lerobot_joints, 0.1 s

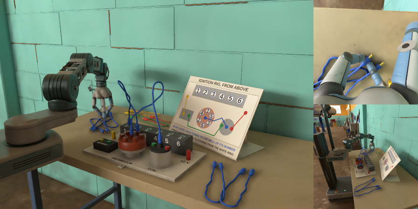R joints -2 -34 69 43 0 69 71, 663 316 6, 0 0 -100, 81 -58 0, 13, tips 0 -16 158, 124 0 138, 0 17 158, -124 0 138. Torso joints 577. Base. Camera -398 -1075 529, 71 65 -27, 67 -74 -2
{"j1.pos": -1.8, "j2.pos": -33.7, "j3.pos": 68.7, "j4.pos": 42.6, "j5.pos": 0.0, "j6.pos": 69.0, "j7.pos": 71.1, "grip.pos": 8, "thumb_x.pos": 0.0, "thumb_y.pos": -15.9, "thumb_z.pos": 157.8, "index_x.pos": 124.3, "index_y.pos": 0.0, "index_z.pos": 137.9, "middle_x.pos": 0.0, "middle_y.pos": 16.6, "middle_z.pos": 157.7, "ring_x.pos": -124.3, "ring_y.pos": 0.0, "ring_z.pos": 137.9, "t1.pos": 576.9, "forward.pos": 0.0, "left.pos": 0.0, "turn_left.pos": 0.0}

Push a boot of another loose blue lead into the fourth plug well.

{"j1.pos": -1.8, "j2.pos": -33.6, "j3.pos": 68.7, "j4.pos": 42.6, "j5.pos": 0.0, "j6.pos": 69.0, "j7.pos": 71.0, "grip.pos": 0, "thumb_x.pos": 0.0, "thumb_y.pos": -12.0, "thumb_z.pos": 157.6, "index_x.pos": 123.9, "index_y.pos": 0.0, "index_z.pos": 137.9, "middle_x.pos": 0.0, "middle_y.pos": 12.1, "middle_z.pos": 156.2, "ring_x.pos": -123.7, "ring_y.pos": 0.0, "ring_z.pos": 138.3, "t1.pos": 576.8, "forward.pos": 0.0, "left.pos": 0.0, "turn_left.pos": 0.0}
